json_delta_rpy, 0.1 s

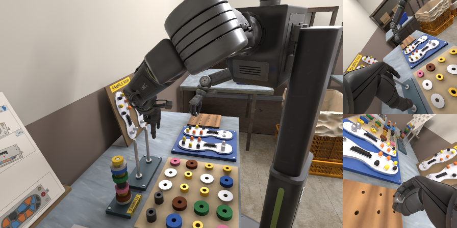R 454 -189 62, 0 -1 -100, 11 99 -1, 12, tips 12 27 104, 20 52 105, 5 52 104, -8 33 51, -18 33 45. L 263 341 238, 0 0 -100, -54 84 0, 38, tips 13 -5 104, 12 -73 105, 5 -36 63, -9 -33 55, -18 -33 50. Base. Camera -195 779 572, 61 -69 -40, -76 -65 -3

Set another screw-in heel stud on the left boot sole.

{"right": {"position": {"x": -22.7, "y": 4.7, "z": 1.6}, "rotation": {"roll": 0.3, "pitch": -0.1, "yaw": 8.4}, "grip": 0.00}, "left": {"position": {"x": -0.3, "y": -0.1, "z": 0.1}, "grip": 0.46}}
